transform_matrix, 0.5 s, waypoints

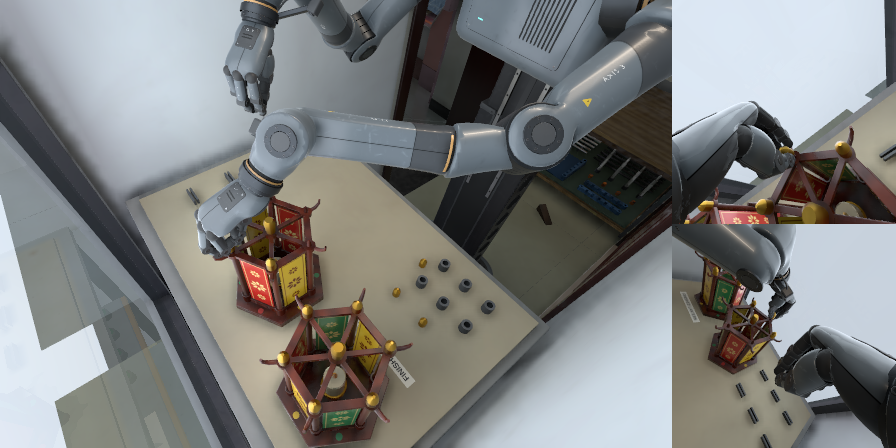R 575 -199 336, 0 1 -100, 87 50 0, 0, tips 17 41 123, 24 53 125, 6 50 124, -13 41 61. L 751 -20 241, 6 -1 -100, -100 6 -6, 7, tips 17 -34 123, 25 -58 124, 6 -57 125, -13 -42 57. Base. Camera 827 353 748, -39 -47 -79, -80 60 4
right matrix: -0.496 0.868 -0.002 0.575 0.868 0.496 0.006 -0.199 0.006 0.001 -1.000 0.336; gripper: 0.000; thumb: 0.017 0.041 0.123; index: 0.024 0.053 0.125; middle: 0.006 0.050 0.124; ring: -0.013 0.041 0.061
left matrix: -0.063 -0.996 0.062 0.751 -0.998 0.062 -0.013 -0.020 0.009 -0.063 -0.998 0.241; gripper: 0.007; thumb: 0.017 -0.034 0.123; index: 0.025 -0.058 0.124; middle: 0.006 -0.057 0.125; ring: -0.013 -0.042 0.057
base: 0.000 0.000 0.000

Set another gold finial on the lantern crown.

right matrix: -0.496 0.868 -0.002 0.575 0.868 0.496 0.006 -0.199 0.006 0.001 -1.000 0.337; thumb: 0.018 0.044 0.122; index: 0.024 0.050 0.124; middle: 0.006 0.049 0.123; ring: -0.013 0.042 0.061
left matrix: -0.063 -0.996 0.062 0.751 -0.998 0.062 -0.013 -0.020 0.009 -0.063 -0.998 0.230; gripper: 0.000; thumb: 0.017 -0.045 0.120; index: 0.025 -0.053 0.122; middle: 0.006 -0.052 0.122; ring: -0.013 -0.041 0.057
